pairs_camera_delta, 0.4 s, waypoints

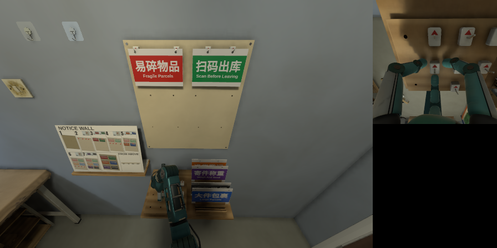R -136 392 707, 0 84 54, 86 28 -43, 38, tips 0 -27 152, 23 13 152, -24 14 152. Base. Head 86 33. Camera 734, 0 -84 -54

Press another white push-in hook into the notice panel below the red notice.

position x=+0 y=+1 z=+1 rotation rx=+0.1 ry=+0.0 rz=+0.0 grip=-9 thumb thumb_x=+0 thumb_y=+5 thumb_z=+0 index index_x=-4 index_y=-2 index_z=+0 middle middle_x=+4 middle_y=-2 middle_z=+0 | base forward=+0 left=+0 turn_left=+0.0
